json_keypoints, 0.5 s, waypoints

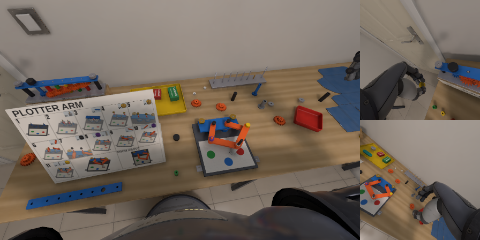R 300 -420 1189, 0 0 -100, 100 7 0, 30, tips 16 24 124, 24 69 126, 7 70 125, -10 40 66, -22 39 59. L 571 584 1026, 0 0 -100, -60 -80 0, 9, tips 15 -35 124, 23 -58 125, 6 -59 125, -10 -42 57, -22 -41 52. Base. Camera 121 -10 1393, 55 -8 -83, -14 -99 0
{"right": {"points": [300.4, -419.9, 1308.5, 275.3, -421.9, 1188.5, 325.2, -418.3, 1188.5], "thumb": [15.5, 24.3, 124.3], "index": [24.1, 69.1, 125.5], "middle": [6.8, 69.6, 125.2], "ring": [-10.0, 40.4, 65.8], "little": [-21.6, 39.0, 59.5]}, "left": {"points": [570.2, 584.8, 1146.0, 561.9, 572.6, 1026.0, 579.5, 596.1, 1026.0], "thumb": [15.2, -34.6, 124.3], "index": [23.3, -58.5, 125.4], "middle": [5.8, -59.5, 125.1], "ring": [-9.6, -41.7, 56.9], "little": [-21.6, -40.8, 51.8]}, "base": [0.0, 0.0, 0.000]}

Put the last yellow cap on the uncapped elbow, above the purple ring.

{"right": {"points": [299.8, -420.1, 1308.5, 275.1, -422.1, 1188.4, 325.1, -418.4, 1188.5], "thumb": [15.6, 24.4, 124.3], "middle": [7.0, 69.4, 125.2], "ring": [-10.0, 40.4, 65.0], "little": [-21.2, 38.8, 59.5]}, "left": {"points": [550.2, 510.2, 1243.4, 543.0, 503.3, 1123.4, 558.1, 516.5, 1123.4], "thumb": [16.1, -49.7, 119.5], "index": [22.1, -51.7, 123.3], "middle": [5.9, -53.1, 122.5], "ring": [-10.1, -42.2, 56.3], "little": [-21.4, -41.3, 51.3]}}
